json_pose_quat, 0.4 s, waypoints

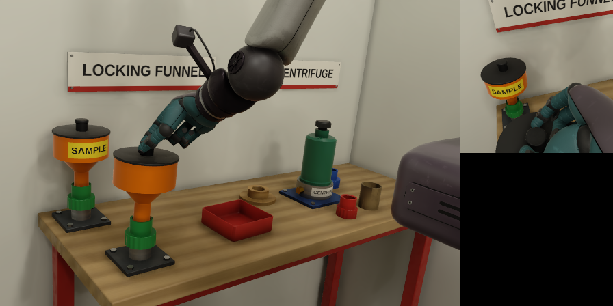R 543 245 208, 36 56 -75, 86 -51 4, 12, tips 18 29 122, 16 68 125, 6 44 65, -10 42 58, -22 41 52. Base. Camera -126 599 408, 76 -60 -26, -60 -80 9
{"arm": {"position": [0.543, 0.245, 0.208], "rotation": [0.161, -0.809, -0.470, -0.315], "gripper": 0.012, "thumb": [0.018, 0.029, 0.122], "index": [0.016, 0.068, 0.125], "middle": [0.006, 0.044, 0.065], "ring": [-0.010, 0.042, 0.058], "little": [-0.022, 0.041, 0.052]}, "base": [0.000, 0.000, 0.000]}

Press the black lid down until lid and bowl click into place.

{"arm": {"position": [0.527, 0.221, 0.253], "rotation": [0.161, -0.811, -0.468, -0.313], "gripper": 0.031, "thumb": [0.015, 0.015, 0.124], "index": [0.015, 0.078, 0.126], "middle": [0.006, 0.044, 0.074], "ring": [-0.010, 0.041, 0.064], "little": [-0.021, 0.040, 0.056]}, "base": [0.000, 0.000, 0.001]}
